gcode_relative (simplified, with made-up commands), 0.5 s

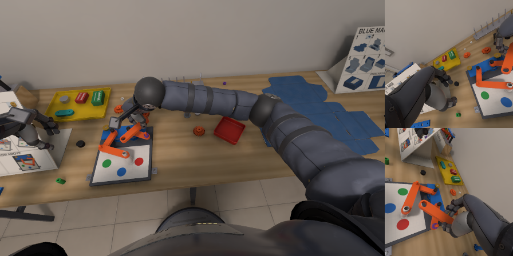R 472 134 937, 0 -1 -100, 71 71 -1, 19, tips 15 29 124, 24 63 125, 6 63 125, -10 42 56, -22 42 51. L 391 351 1019, 0 0 -100, -98 -18 0, 34, tips 15 -22 125, 24 -71 126, 6 -72 126, -10 -41 66, -21 -39 59. Base. Camera 121 -9 1393, 55 -8 -83, -14 -99 0

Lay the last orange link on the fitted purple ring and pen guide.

T1 G91 G1 X-2.0 Y6.1 Z-5.9 A0.2 B0.3 C1.8 S4.6
T2 G91 G1 X0.0 Y0.0 Z0.0 A0.0 B0.0 C0.0 S34.6
